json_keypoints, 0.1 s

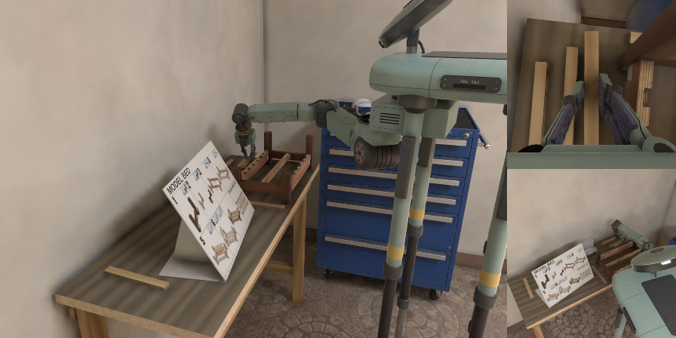R 878 -245 59, 13 -42 -90, -95 -32 1, 23. Base. Camera -106 1187 660, 52 -77 -36, -83 -55 -2
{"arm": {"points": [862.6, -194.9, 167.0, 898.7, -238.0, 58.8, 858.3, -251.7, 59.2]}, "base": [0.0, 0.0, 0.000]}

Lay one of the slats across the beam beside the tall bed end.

{"arm": {"points": [871.1, -189.0, 189.2, 902.4, -231.1, 80.7, 883.9, -241.0, 81.3]}}
